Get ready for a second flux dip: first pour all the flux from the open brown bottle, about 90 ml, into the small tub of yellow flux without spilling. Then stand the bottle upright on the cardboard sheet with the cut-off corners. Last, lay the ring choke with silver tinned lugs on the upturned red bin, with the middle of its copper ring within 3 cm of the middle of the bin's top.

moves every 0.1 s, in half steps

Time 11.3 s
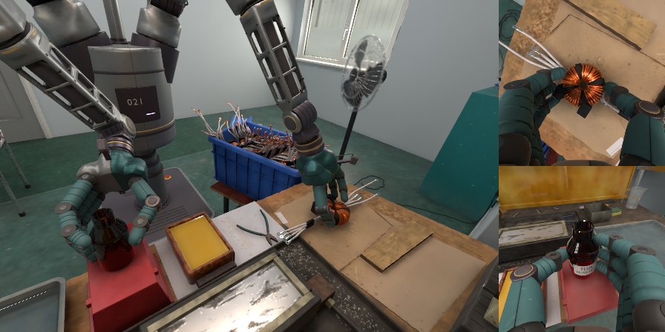C531 R433601333531534411406500467062t500456731i537539734m500546734r463546734e376474363 L582628400547588491462511408113t500568732i537452735m500427734r463432735e481460432

hold
R499484502 L499486502i500514497
R501472503499500502500 L499470502
R501468503497496510500 L500446500
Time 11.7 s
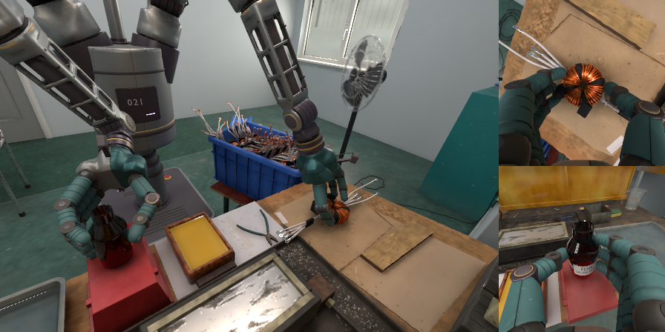C531 R434598333531534412406498466062t500456731i537539734m500546734r463546734e376472363 L582626400547588491462511408113t500568732i537453735m500427735r463432735e481458432

R501472505493492519500 L501422498
R505474508490490524500 L498406499
R511474509488490528500 L498404499
R515480514487490532500e554476526 L500406500
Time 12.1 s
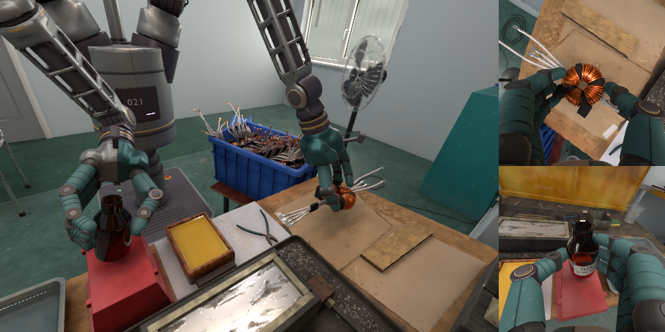C531 R436593335532534412412477459062t500456731i537539734m500546734r463546734e382465366 L582609400547588490462510408113t500568732i537453735m500427735r463432735e480444435

R519486519489490533500e559476529 L499408502
R520490521488490530500 L500408500
R521490520488490530500 L499406497e489448514
R518498520489490533500 L497410501e488452516
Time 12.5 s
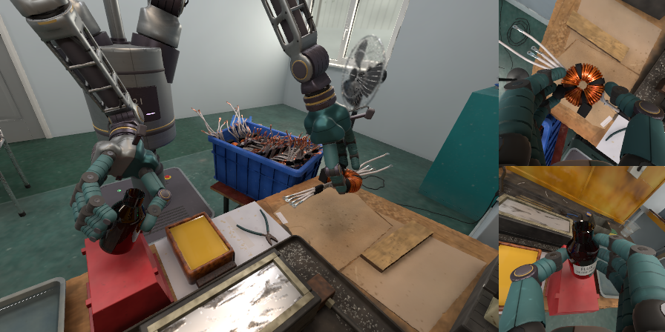C531 R440592338532534412425452455062t500456731i537539734m500546734r463546734e394461372 L582591400546588490462510408113t500568732i537453735m500427735r463432735e478429439

R521496520487488532500 L500408500e484454514
R521498520488488530500 L500410500e484456514
R519500519490490531500 L498416499e486460515
R519500519490490531500 L498430499e489472510
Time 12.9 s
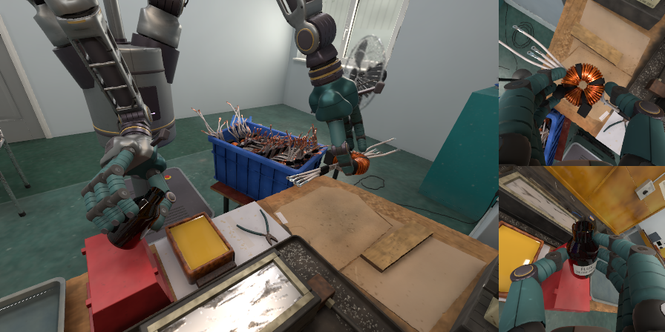C531 R445593342532534411444432454062t500456731i537539734m500546734r463546734e405460379 L582575400546588491462510408113t500568732i537453735m500427735r463432735e474417444

R519502519490490531500 L497448498e491484504
R517506518490488531500 L497470501e495498497
R517506518488488530500 Le497506493
R516506517490490529500 L497488501499500497500
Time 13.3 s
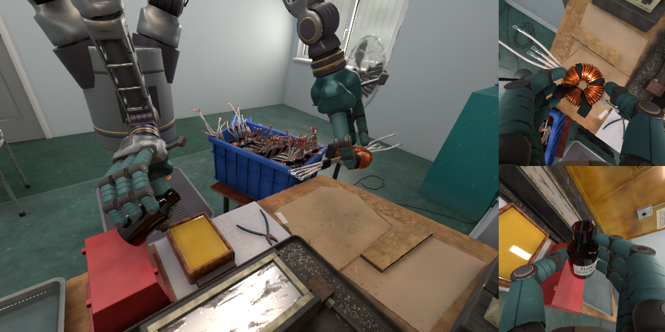C531 R450595346532534411466417456062t500456731i537539734m500546734r463546734e415460387 L582572400546588491462510408113t500568732i537453735m500427735r463432735e473413446

R512506514492492525500
R508504510494494517500
R503502507497496512500
L495488501501500498500
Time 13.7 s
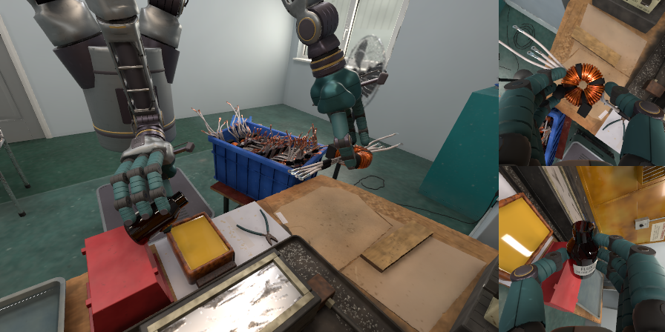C531 R452597348531534411480411459062t500456731i537539734m500546734r463546734e421460393 L582571400547588491462510408113t500568732i537453735m500427735r463432735e473413445

hold
hold
R496496502500500500500
hold
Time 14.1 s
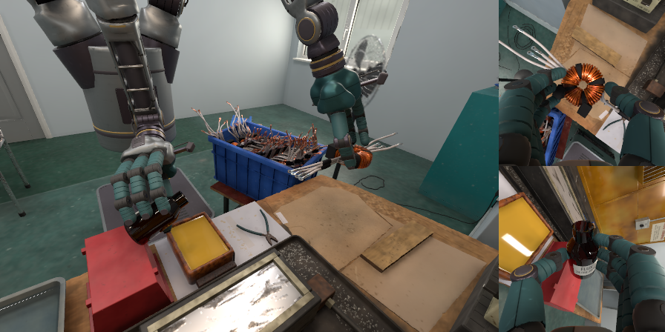C531 R452597348531534411480411459062t500456731i537539734m500546734r463546734e421460393 L582571400547588491462511408113t500568732i537453735m500427735r463432735e472413445

hold
hold
L496486500
hold
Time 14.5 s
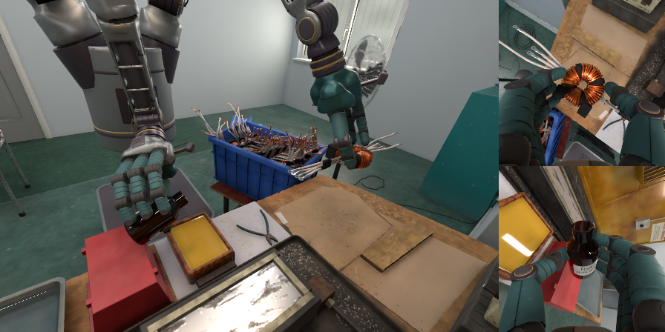C531 R452597348531534411480411459062t500456731i537539734m500546734r463546734e421460393 L582571400547588491462511408113t500568732i537453735m500427735r463432735e472413445

hold
hold
R496498500499498506500
R497500498494494513500
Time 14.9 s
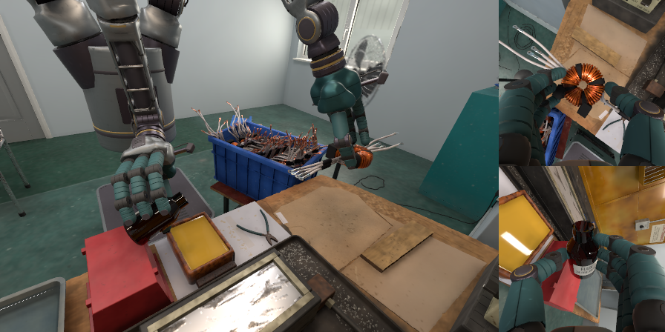C531 R452597347531534411483410459062t500456731i537539734m500546734r463546734e421460393 L582571400547588491462511408113t500568732i537453735m500427735r463432735e472413445

R500504496493492519500
R503506495492490525500
R504504493491490527500
R503502495491490527500 L495488501
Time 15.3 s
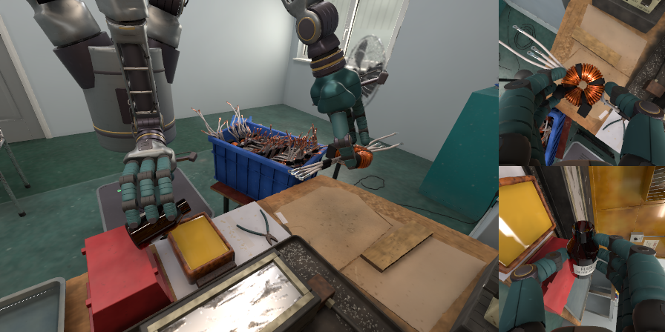C531 R453599346532534412504406465062t500456731i537539734m500546734r463546734e426461398 L582571400547588491462511408113t500568732i537453735m500427735r463432735e472413445

R501500498491492523500
R500500500494494517500
R500498500494496513500
R501494498495498511500
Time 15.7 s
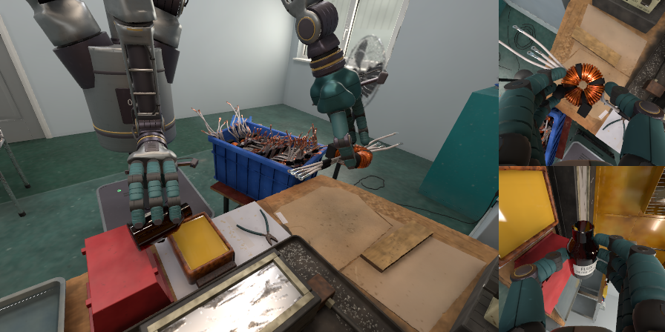C531 R454600345532533411518406471062t500456731i537539734m500546734r463546734e430461402 L582571400547588491462511408113t500568732i537453735m500427735r463432735e472413445

R502494501497498510500
R502494501495496509500
R500494500495496509500
R498492499495498509500
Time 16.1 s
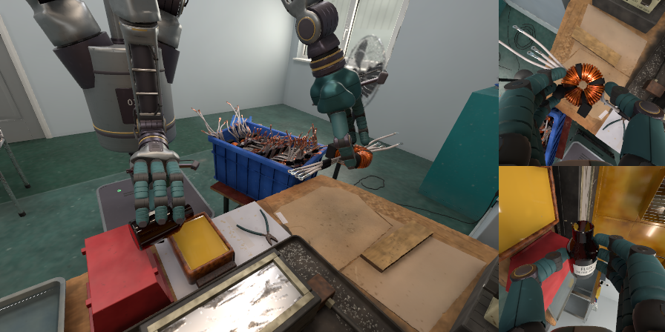C531 R455600345532533411526407475062t500456731i537539734m500546734r463546734e432461405 L582571400547588491462511408113t500568732i537453735m500427735r463432735e472413445

R500492500495498509500
R502494501494496510500
R502494501494496510500
R499492502495496509500
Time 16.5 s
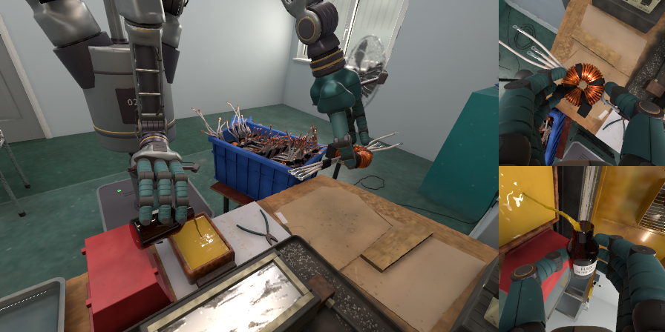C531 R455599345532531410533408480062t500456731i537539734m500546734r463546734e434462408 L582571400547588491462511408113t500568732i537453735m500427735r463432735e472413445

R501492503495498509500
R502492501495498509500
R503492499495498509500
R500492500494496510500
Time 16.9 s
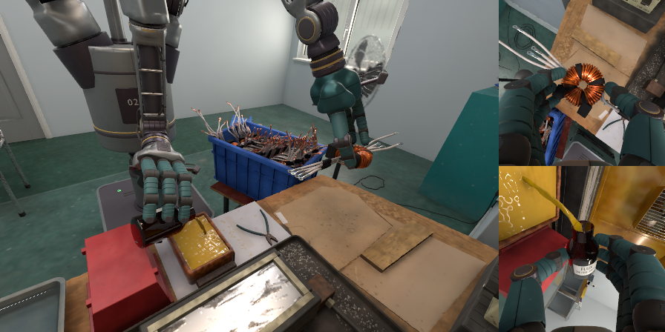C531 R456598344532530410540410484062t500456731i537539734m500546734r463546734e436462411 L582571400547588491462511408113t500568732i537453735m500427735r463432735e472413445

R501494503494496510500
R502494504495496509500
R503494502495498509500
R502496501495498509500
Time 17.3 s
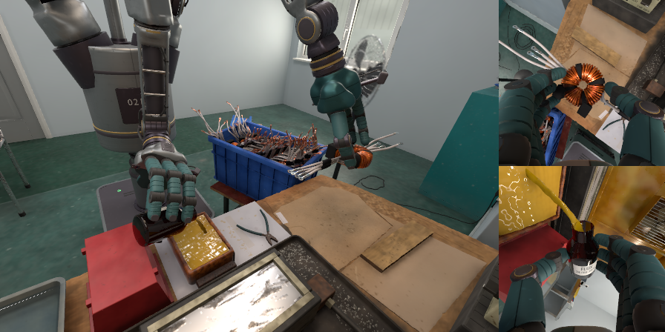C531 R457598345532528410548413489062t500456731i537539734m500546734r463546734e438462414 L582571400547588491462511408113t500568732i537453735m500427735r463432735e472413445

R501496503492498509500
R502496504492496509500
R502496504495496509500
R503496502495498509500
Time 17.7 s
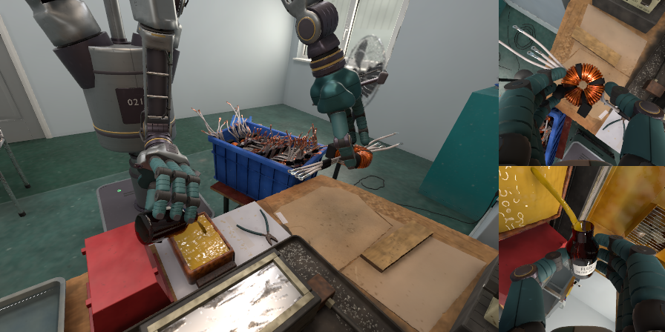C531 R458598345532526409554416495062t500456731i537539734m500546734r463546734e440464417 L582571400547588491462511408113t500568732i537453735m500427735r463432735e472413445

R502498504494498510500
R504500505494498510500
R506500506494496510500
R506500506493496512500
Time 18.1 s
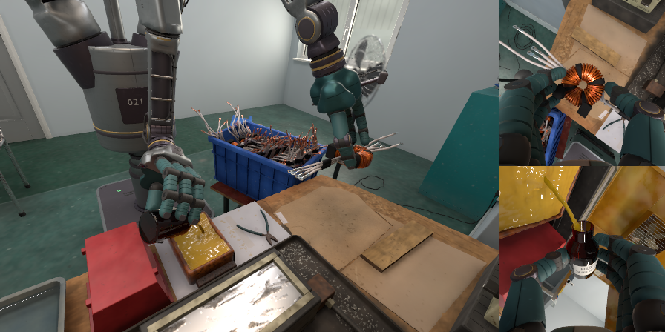C531 R460599346533524409561421501062t500456731i537539734m500546734r463546734e442467421 L582571400547588491462511408113t500568732i537453735m500427735r463432735e472413445

R506500506492496514500
R508502507491496515500
R509504508491496518500
R509506508491496518500
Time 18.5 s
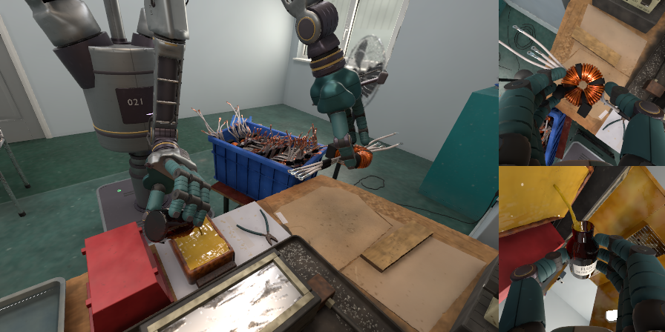C531 R462601347532522408571430508062t500456731i537539734m500546734r463546734e445470426 L582571400547588491462511408113t500568732i537453735m500427735r463432735e472413445

R511504509491496518500
R511500509491496518500
R508498507493496515500
R504496505495496511500
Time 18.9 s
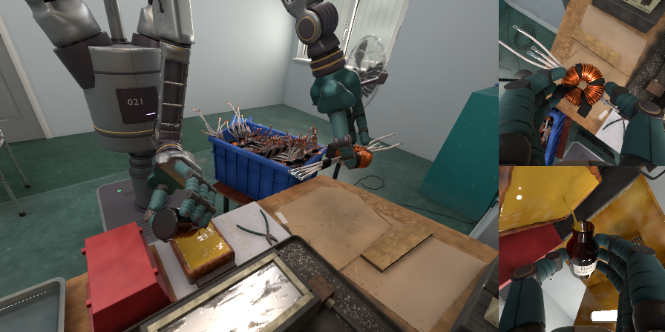C531 R465602348533521408579440515062t500456731i537539734m500546734r463546734e447473432 L582571400547588491462511408113t500568732i537453735m500427735r463432735e472413445

R501494503
R499494502499500502500
R497496501
hold
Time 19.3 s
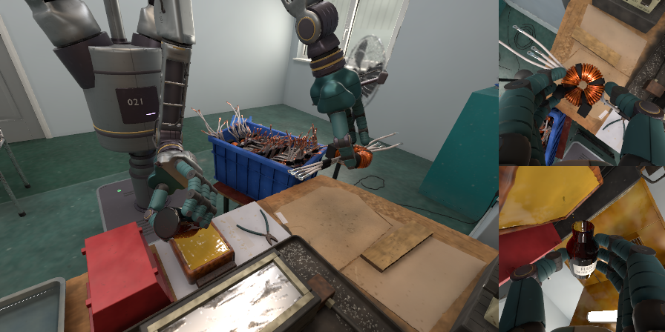C531 R465602349533521408580442515062t500456731i537539734m500546734r463546734e448473433 L582571400547588491462511408113t500568732i537453735m500427735r463432735e472413445

hold
hold
hold
hold
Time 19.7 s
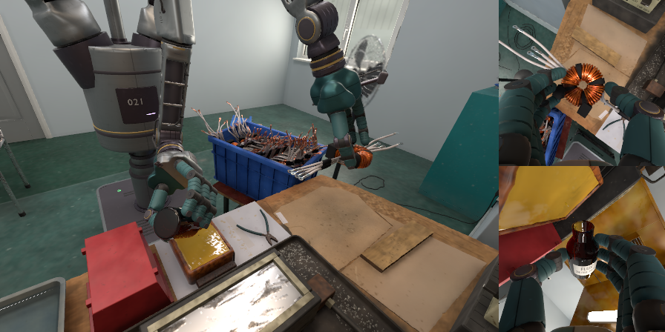C531 R465602349533521408580442515062t500456731i537539734m500546734r463546734e448473433 L582571400547588491462511408113t500568732i537453735m500427735r463432735e472413445

hold
hold
hold
hold
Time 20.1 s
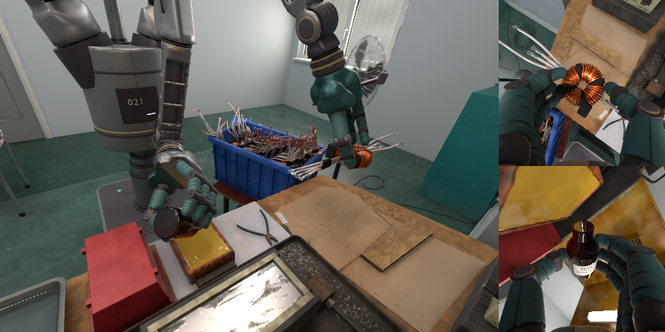C531 R465602349533521408580442515062t500456731i537539734m500546734r463546734e448473433 L582571400547588491462511408113t500568732i537453735m500427735r463432735e472413445

hold
hold
hold
hold
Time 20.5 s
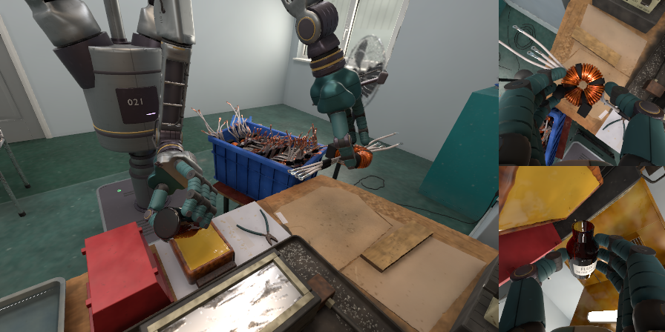C531 R465602349533521408580442515062t500456731i537539734m500546734r463546734e448473433 L582571400547588491462511408113t500568732i537453735m500427735r463432735e472413445

hold
hold
hold
hold
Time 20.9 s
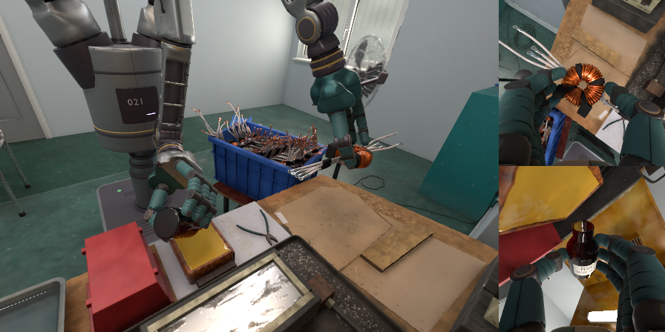C531 R465602349533521408580442515062t500456731i537539734m500546734r463546734e448473433 L582571400547588491462511408113t500568732i537453735m500427735r463432735e472413445

hold
hold
hold
hold
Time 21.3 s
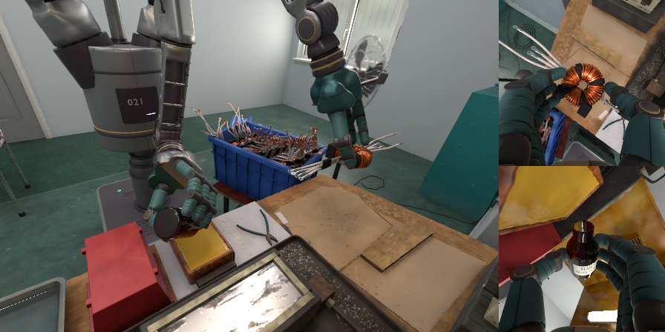C531 R465602349533521408580442515062t500456731i537539734m500546734r463546734e448473433 L582571400547588491462511408113t500568732i537453735m500427735r463432735e472413445

hold
hold
hold
hold
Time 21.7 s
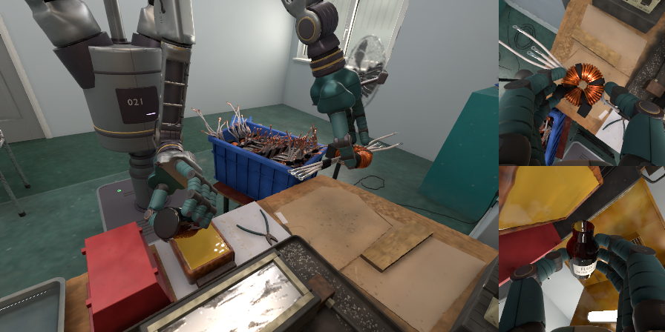C531 R465602349533521408580442515062t500456731i537539734m500546734r463546734e448473433 L582571400547588491462511408113t500568732i537453735m500427735r463432735e472413445

hold
hold
hold
hold
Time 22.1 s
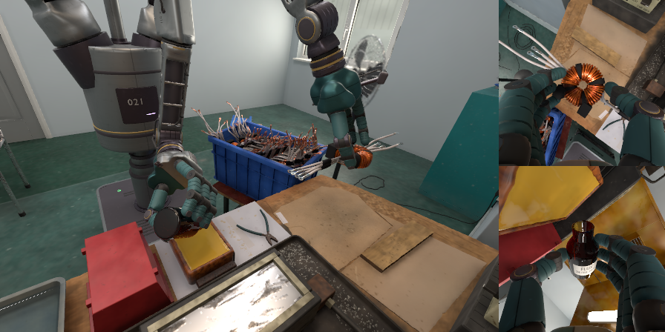C531 R465602349533521408580442515062t500456731i537539734m500546734r463546734e448473433 L582571400547588491462511408113t500568732i537453735m500427735r463432735e472413445

hold
hold
hold
hold
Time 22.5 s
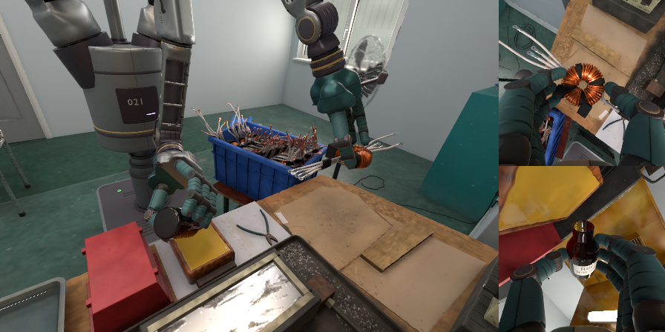C531 R465602349533521408580442515062t500456731i537539734m500546734r463546734e448473433 L582571400547588491462511408113t500568732i537453735m500427735r463432735e472413445

hold
hold
hold
R496494500501502494500
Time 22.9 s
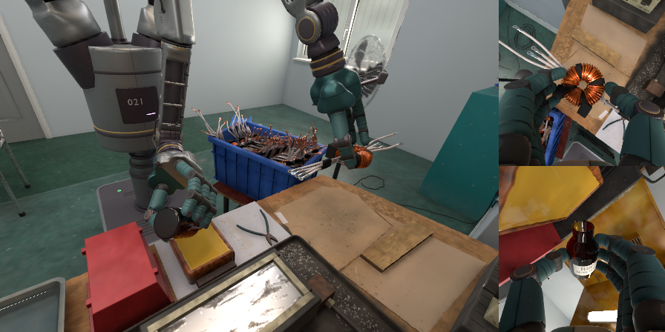C531 R465602349533521408580442515062t500456731i537539734m500546734r463546734e448473433 L582571400547588491462511408113t500568732i537453735m500427735r463432735e472413445

R496492500506504487500
R494490499511504478500
R494490499512506472500
R492490498514508469500
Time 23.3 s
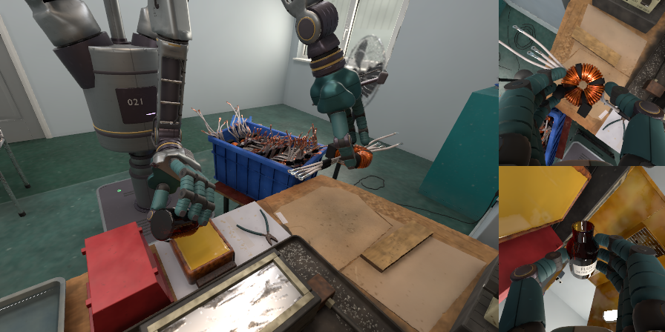C531 R465601348532523408569428506062t500456731i537539734m500546734r463546734e446470428 L582571400547588491462511408113t500568732i537453735m500427735r463432735e472413445

R492488498516508470500
R492488498519508469500
R494488499519508469500
R498488499519508469500e473480456
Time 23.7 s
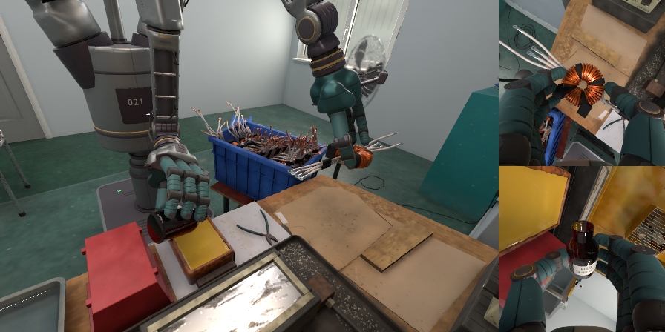C531 R464599348532528409549414491062t500456731i537539734m500546734r463546734e441465420 L582571400547588491462511408113t500568732i537453735m500427735r463432735e472413445

R505490503519508469500e471482455
R515490509519506469500
R526490516518502466500
R530494520518500466500
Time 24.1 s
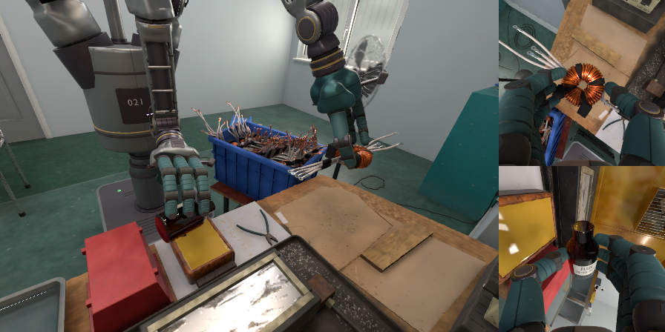C531 R468599350535533412526407476062t500456731i537539734m500546734r463546734e436460411 L582571400547588491462511408113t500568732i537453735m500427735r463432735e472413445

R533496523517498468500
R535494524517496468500
R537494525518492466500
R539494524518490466500
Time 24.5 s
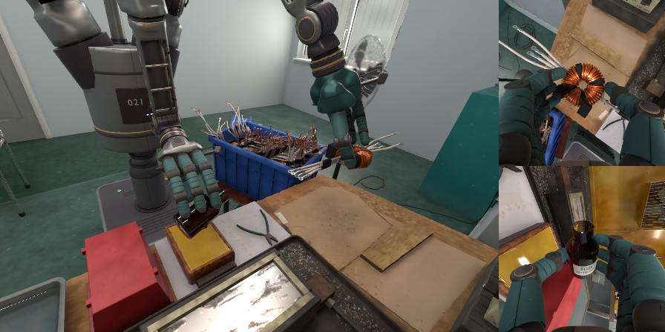C531 R477599356546534418503407463062t500456731i537539734m500546734r463546734e432459406 L582571400547588491462511408113t500568732i537453735m500427735r463432735e472413445

R543496526519488469500
R548496529520488470500
R552494534520486470500
R554494535522486471500
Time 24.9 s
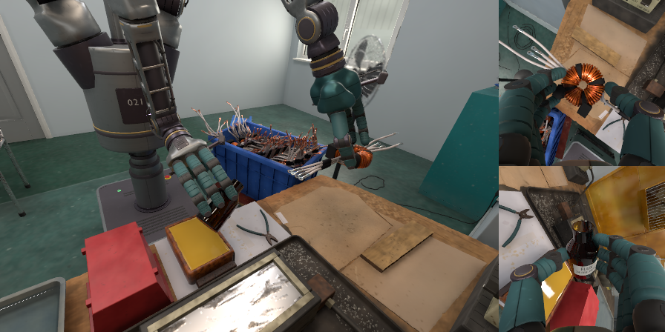C531 R489599362560534427486415449062t500456731i537539734m500546734r463546734e428460400 L582571400547588491462511408113t500568732i537453735m500427735r463432735e472413445

R556496534524484472500
R558496535526484473500
R560496536526484476500
R563500538528484477500
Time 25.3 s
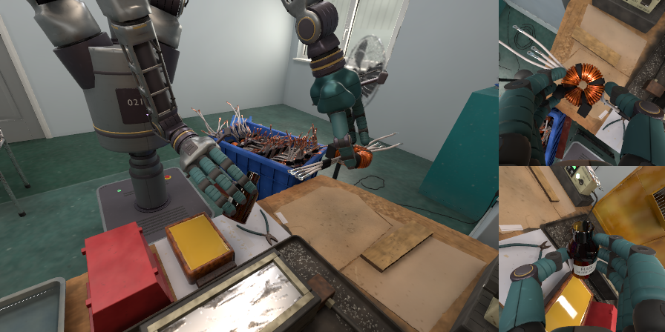C531 R503599370572535440477431432062t500456731i537539734m500546734r463546734e423462395 L582571400547588491462511408113t500568732i537453735m500427735r463432735e472413445

R568504542528484477500
R573512545529486480500
R580518549530486481500
R584524551532488482500e497544493
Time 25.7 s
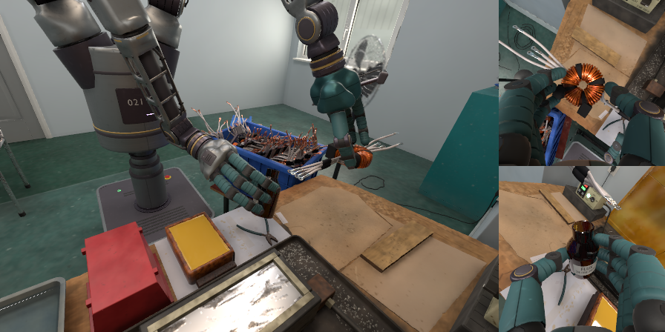C531 R521603380582534454473452417062t500456731i537539734m500546734r463546734e420469391 L582571400547588491462511408113t500568732i537453735m500427735r463432735e472413445

R584526554534490483500
R585524556533492485500
R584526554532494486500
R584524554533496488500
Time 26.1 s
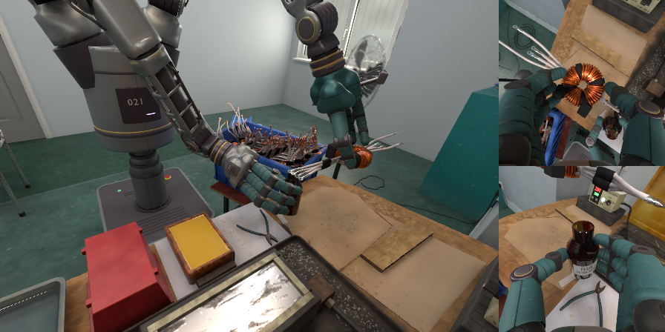C531 R541610392587534465471477407062t500456731i537539734m500546734r463546734e421481392 L582571400547588491462511408113t500568732i537453735m500427735r463432735e472413445

R582526554535500489500
R570526547531502488500e513560524
R556528539524502491500e514558527
R536532526514500497500e508556521
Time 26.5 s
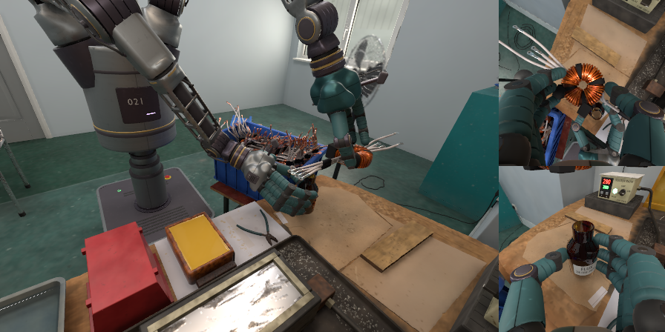C531 R557618401589534469468499405062t500456731i537539734m500546734r463546734e424494397 L582571400547588491462511408113t500568732i537453735m500427735r463432735e472413445

R514536516e504550516
R500526507500498500500e503538514
R498514503
R497508501
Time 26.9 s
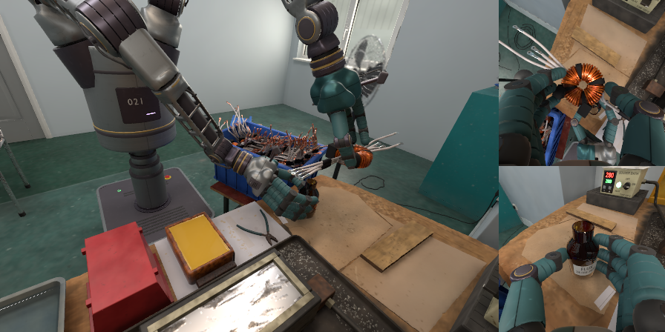C531 R558624402589534470468500405062t500456731i537539734m500546734r463546734e425501400 L582571400547588491462511408113t500568732i537453735m500427735r463432735e472413445

R496508502
R496502502
hold
hold
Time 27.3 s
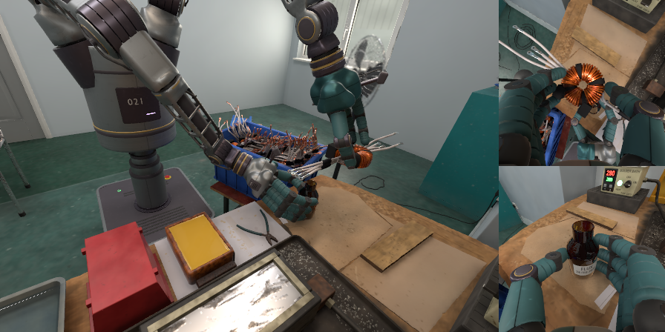C531 R558625402589534470468500405062t500456731i537539734m500546734r463546734e425502400 L582571400547588491462511408113t500568732i537453735m500427735r463432735e472413445

Rt500516496i500492498m500492499r500492499
Rt500506499i500497500m500497500r500497500
Rt500499500i500501500m500501500r500501500
Rt500499500i500501500m500501500r500501500
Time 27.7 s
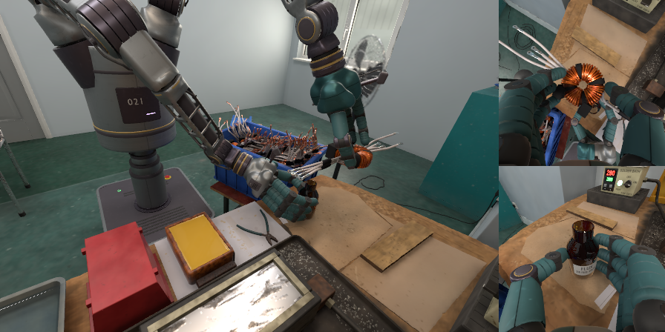C531 R558625402589535470468500405064t500455732i537541735m500547734r463547734e425502400 L582571400547588491462511408113t500568732i537453735m500427735r463432735e472413445

Rt500498500i500502500m500502500r500502500
R497498501t500498500i500502500m500502500r500502500
Rt500494500i500506500m500505500r500505500
Rt500488500i500515500m500509500r500509500
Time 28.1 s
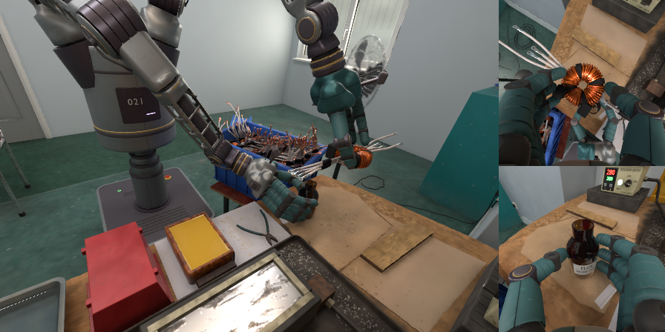C531 R558625402589535470468500405071t500451732i537545735m500551734r463550734e425502400 L582571400547588491462511408113t500568732i537453735m500427735r463432735e472413445

Rt500490500m500507500r500507500
Ri500508500m500503500r500503500
hold
hold
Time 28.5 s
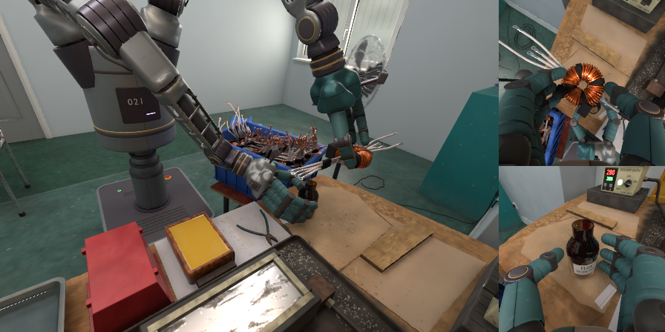C531 R558625402589535470468500405084t500443732i537555735m500555734r463555734e425502400 L582571400547588491462511408113t500568732i537453735m500427735r463432735e472413445

R496494502t500497500i500502500m500502500r500502500
R485490505t500492500i500507500m500507500r500508500
R471484508t500486500i500513500m500513500r500513500
R454478514t500483500i500517500m500517500r500517500
